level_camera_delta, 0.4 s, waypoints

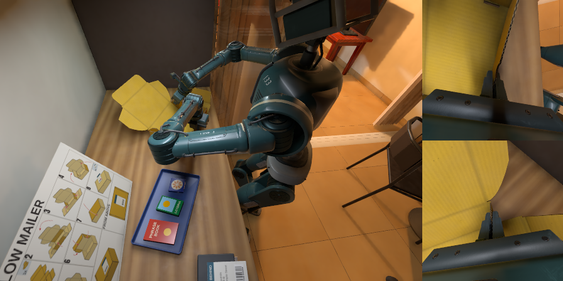R -150 675 886, -40 85 34, 45 -14 88, 3. L -27 703 701, 5 98 20, 96 1 -29, 4. Base. Camera 743, 4 74 67, 100 -6 0

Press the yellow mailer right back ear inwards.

R545522481479504504499 L498510501499498501499 B500500500
